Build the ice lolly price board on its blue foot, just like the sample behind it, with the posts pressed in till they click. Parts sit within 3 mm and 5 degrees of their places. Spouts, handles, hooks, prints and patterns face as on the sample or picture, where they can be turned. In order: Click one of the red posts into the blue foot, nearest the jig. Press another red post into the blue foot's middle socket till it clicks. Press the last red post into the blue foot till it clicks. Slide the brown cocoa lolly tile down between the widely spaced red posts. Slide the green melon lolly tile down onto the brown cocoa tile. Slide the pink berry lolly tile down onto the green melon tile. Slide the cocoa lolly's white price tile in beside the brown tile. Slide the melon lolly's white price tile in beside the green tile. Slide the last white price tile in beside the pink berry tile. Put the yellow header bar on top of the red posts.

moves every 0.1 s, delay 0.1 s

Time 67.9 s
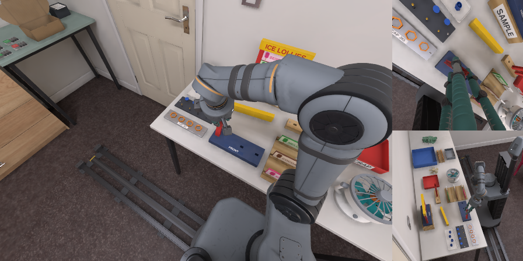C557 R524630348521591535549459577036e550542285

R500468500
R504459500
R515455500501500499500
R529462500
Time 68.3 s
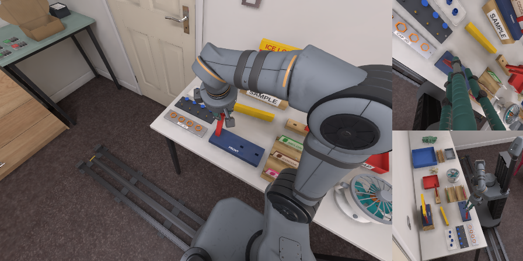C557 R525616348521591535548459578036e554540282

R543479500
R553494501501501499500
R556501501
R556503500501500498500
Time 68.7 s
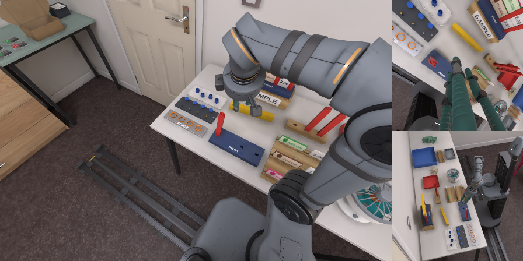C557 R544608349521591536548458577036e566539274

R555504500
R556503500
R555503501
R556503500501500499500
